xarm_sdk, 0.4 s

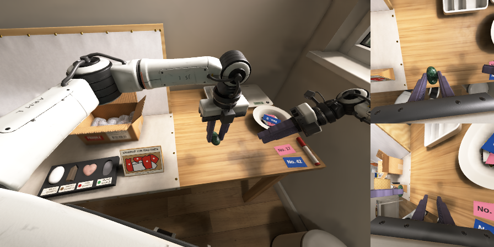R 535 -194 93, -17 69 -70, 17 -68 -71, 30. L 461 -8 127, 1 0 -100, 43 -90 1, 34. Base. Head 15 48. Camera 146 20 530, 65 17 -74, 26 -97 0
right.set_servo_cartesian([534.6, -193.9, 92.7, -134.7, -0.1, 13.9])
right.set_gripper_position(198)
left.set_servo_cartesian([461.4, -7.5, 126.9, 179.5, -0.5, 25.5])
left.set_gripper_position(226)
base.move(0.0, 0.0, 0.0)
head.move(15.0, 47.9)

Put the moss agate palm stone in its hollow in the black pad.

right.set_servo_cartesian([534.6, -193.8, 92.7, -134.8, -0.1, 13.9])
left.set_servo_cartesian([415.7, 87.7, 164.3, 180.0, -0.1, 25.5])
left.set_gripper_position(194)
base.move(0.0, -0.1, 0.0)
